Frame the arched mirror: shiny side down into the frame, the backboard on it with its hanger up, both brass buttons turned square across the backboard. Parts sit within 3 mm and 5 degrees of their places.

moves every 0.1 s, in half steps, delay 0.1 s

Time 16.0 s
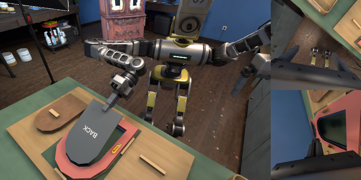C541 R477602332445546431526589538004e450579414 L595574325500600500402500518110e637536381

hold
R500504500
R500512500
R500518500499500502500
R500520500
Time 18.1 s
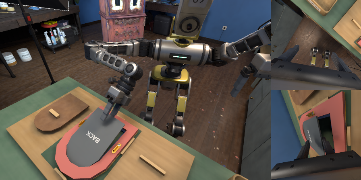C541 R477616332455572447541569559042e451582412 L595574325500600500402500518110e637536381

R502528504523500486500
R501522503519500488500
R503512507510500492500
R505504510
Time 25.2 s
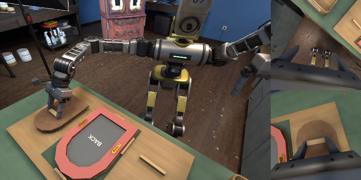C541 R417625345472587459418501557060e441586439 L595574325500600500402500518110e637536381

R525456482
R549446466502500501500
R570454454503500499500
R584464443504500498500
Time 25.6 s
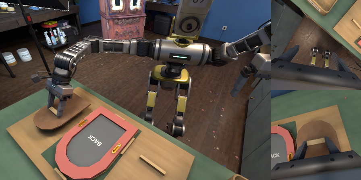C541 R424617340472587459418500557060e443582431 L595573325500600500402500518110e637536381

R587476441e526472434
R589488442502500497500
R589494442502500497500
R587504441504500498500
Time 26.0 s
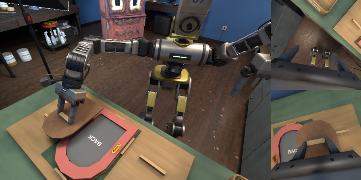C541 R441612329473588461418500557060e447578421 L595573325500600500402500518110e637536381

R585510441504500498500
R571516452
R556520466501498498500
R534524479
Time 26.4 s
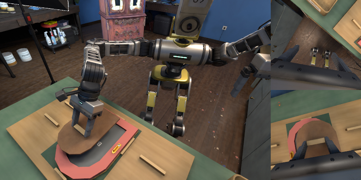C541 R459614317474589463418500557060e456577406 L595574325500600500402500518110e637536381

R519524488501500498500
R509516494
hold
hold
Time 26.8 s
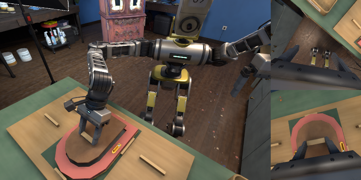C541 R464619313475590464418500557060e458578402 L595574325500600500402500518110e637536381

hold
R499498502
hold
R500504500
R503512499
R503520499
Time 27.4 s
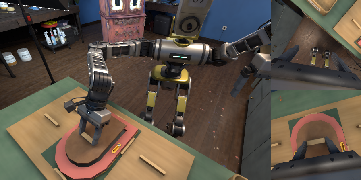C541 R464620313475590464418501557060e458579403 L595574325500600500402500518110e637536381

R501522498500498500500
R498518496
R496510495
R499504497497500501500
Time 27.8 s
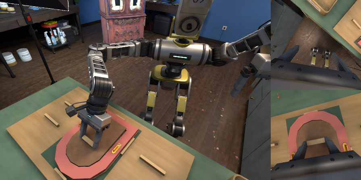C541 R463624313476590464417500556060e458580402 L595574325500600500402500518110e637536381

R500504500495500504500
R500504500495500504500
R502504501495500504500
R502504501495500504500
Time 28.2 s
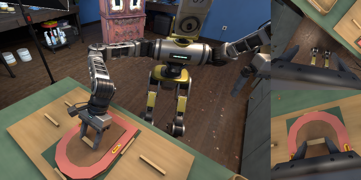C541 R464625313473588460417500556060e457581403 L595574325500600500402500518110e637536381

R499504502496500502516
hold
hold
hold
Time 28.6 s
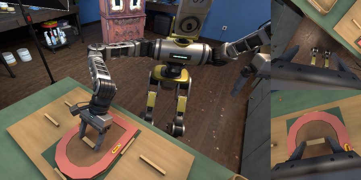C541 R463626313472587459417500556076e456581404 L595574325500600500402500518110e637536381

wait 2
R497482505
R488466512
R469458528501500498500
R450462547504500498460
